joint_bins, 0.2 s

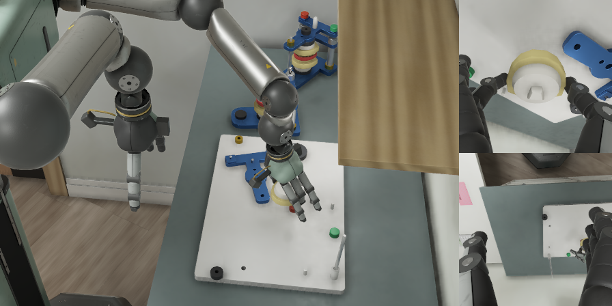R joints 131 37 -104 139 -72 30 103, 351 -134 379, 0 0 -100, 0 100 0, 126, tips 0 -75 145, 23 74 147, 0 74 147, -23 74 147. L joints 79 13 -102 64 -73 -16 92, 630 116 83, 16 14 -98, -64 76 0, 69, tips 0 45 145, 23 -85 142, 0 -41 146, -23 -85 142. Torso joints 896. Base. Camera 585 -939 1223, -6 72 -70, 100 9 0

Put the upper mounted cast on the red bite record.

128 128 128 128 128 128 128 255 128 128 128 128 128 128 128 128 128 128 128 128 131 159 129 159 131 125 111 110 128 128 128 128 131 129 128 128 128 128 131 129 128 128 128 128
